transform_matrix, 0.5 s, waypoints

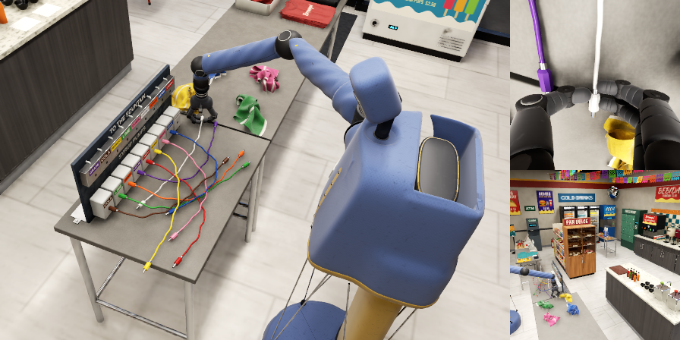R 865 -651 2, 2 -7 -100, 97 25 0, 8, tips 0 -17 158, 15 11 159, -15 16 160. Base. Camera 150 1082 1547, 16 -69 -71, -95 -30 8
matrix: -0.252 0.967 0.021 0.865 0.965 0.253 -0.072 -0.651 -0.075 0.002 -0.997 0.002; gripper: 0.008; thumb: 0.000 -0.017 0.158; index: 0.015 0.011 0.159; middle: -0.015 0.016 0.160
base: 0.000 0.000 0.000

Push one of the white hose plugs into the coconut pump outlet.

matrix: -0.253 0.967 0.020 0.853 0.965 0.253 -0.073 -0.682 -0.075 0.001 -0.997 0.040; gripper: 0.000; thumb: 0.000 0.000 0.148; index: 0.015 -0.004 0.151; middle: -0.015 0.000 0.151
